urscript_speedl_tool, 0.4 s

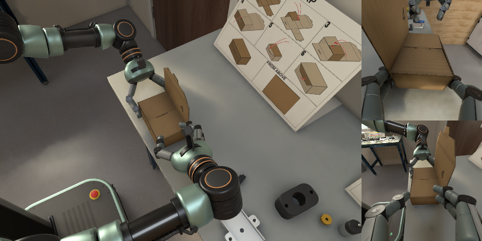R -25 598 325, -39 50 77, 89 0 45, 48, tips 0 -32 146, 12 30 147, -12 36 148. L -84 675 465, 41 47 -78, -89 0 -46, 88, tips 0 52 145, 12 -53 147, -12 -53 148. Base. Camera 1500, -1 85 52, 100 1 0

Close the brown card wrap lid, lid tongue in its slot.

speedl(in_tool([0.091, 0.101, -0.042, 0.00, 0.00, 0.00]), a=5) # right
rq_move(163) # right
set_thumb([0.000, 0.000, 0.000]) # right
set_index([0.000, 0.000, 0.000]) # right
set_middle([0.000, -0.007, 0.001]) # right
speedl(in_tool([0.000, 0.000, 0.000, 0.00, 0.00, 0.00]), a=5) # left
rq_move(106) # left
set_thumb([0.000, 0.000, 0.000]) # left
set_index([0.000, 0.000, 0.000]) # left
set_middle([0.000, 0.000, 0.000]) # left
set_base([0.000, 0.000, 0.000])
